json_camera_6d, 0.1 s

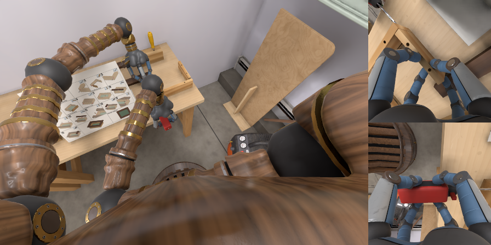R -117 -23 785, 1 42 91, 34 -86 39, 47, tips 0 -37 178, 31 -9 176, -9 30 174, -37 4 176. L -248 -268 874, 18 70 69, -90 40 -18, 12, tips 0 15 180, 41 0 175, -1 -16 181, -57 0 178. Base. Camera 742, 0 -42 -91
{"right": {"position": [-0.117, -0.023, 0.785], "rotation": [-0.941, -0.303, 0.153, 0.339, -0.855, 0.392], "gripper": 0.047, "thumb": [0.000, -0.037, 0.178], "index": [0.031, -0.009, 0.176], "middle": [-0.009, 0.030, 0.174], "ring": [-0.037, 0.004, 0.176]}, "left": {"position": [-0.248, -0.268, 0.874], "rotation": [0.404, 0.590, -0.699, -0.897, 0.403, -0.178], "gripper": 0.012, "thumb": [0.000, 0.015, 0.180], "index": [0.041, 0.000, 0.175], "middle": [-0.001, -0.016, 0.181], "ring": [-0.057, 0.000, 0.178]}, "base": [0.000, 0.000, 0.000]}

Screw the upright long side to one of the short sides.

{"right": {"position": [-0.121, -0.030, 0.786], "rotation": [-0.941, -0.311, 0.133, 0.338, -0.856, 0.390], "gripper": 0.033, "thumb": [0.000, -0.005, 0.160], "index": [-0.006, 0.000, 0.151], "middle": [0.000, -0.006, 0.151], "ring": [0.005, 0.000, 0.151]}, "left": {"position": [-0.248, -0.257, 0.889], "rotation": [0.410, 0.619, -0.670, -0.899, 0.397, -0.184], "gripper": 0.000, "thumb": [0.000, 0.000, 0.171], "index": [0.032, 0.003, 0.177], "middle": [0.001, 0.002, 0.170], "ring": [-0.043, 0.001, 0.175]}, "base": [0.000, 0.000, 0.000]}
